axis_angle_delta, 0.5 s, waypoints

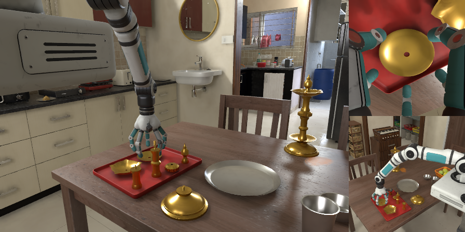R 667 202 48, 0 0 -100, 27 96 0, 106, tips 0 -61 147, 58 -19 147, 35 49 147, -36 49 147, -58 -19 147. Base. Camera -119 -356 430, 85 47 -25, 48 -88 -3

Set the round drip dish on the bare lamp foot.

position: 0.1 0.0 -0.3; gripper: 7.8; thumb: 0.0 1.7 -0.1; index: -1.9 0.7 -0.2; middle: -1.2 -1.7 -0.2; ring: 1.2 -1.7 -0.2; little: 1.9 0.6 -0.2
base: 0.0 0.0 0.0
